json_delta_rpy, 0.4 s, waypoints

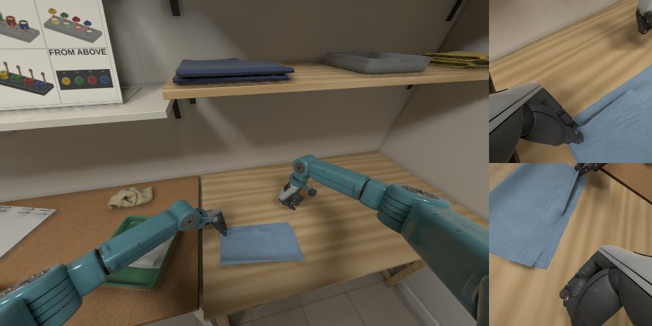R 526 -314 50, -19 -43 -88, 35 81 -47, 0, tips 21 44 81, 17 48 125, 6 43 74. L 494 -12 26, -32 -36 -87, -93 26 24, 0, tips 14 -40 126, 16 -53 126, 6 -45 63. Base. Head -12 38. Camera 147 -18 631, 77 -16 -62, -21 -98 0

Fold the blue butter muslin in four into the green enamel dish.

{"right": {"position": {"x": 0.3, "y": -0.6, "z": 0.8}, "rotation": {"roll": -0.1, "pitch": 0.0, "yaw": 0.0}, "thumb": {"thumb_x": -0.5, "thumb_y": 0.1, "thumb_z": -0.2}, "index": {"index_x": -0.4, "index_y": -0.2, "index_z": 0.0}, "middle": {"middle_x": -0.1, "middle_y": 0.3, "middle_z": -0.6}}, "left": {"position": {"x": 2.0, "y": -0.4, "z": 2.0}, "rotation": {"roll": 0.0, "pitch": -0.2, "yaw": 0.0}, "thumb": {"thumb_x": 4.3, "thumb_y": -35.5, "thumb_z": -16.9}, "index": {"index_x": 7.3, "index_y": 34.0, "index_z": -18.0}, "middle": {"middle_x": 0.0, "middle_y": -0.1, "middle_z": 0.0}}, "base": {"forward": -0.2, "left": -0.1, "turn_left": 0.0}, "head": {"pan": -0.2, "tilt": 0.0}}
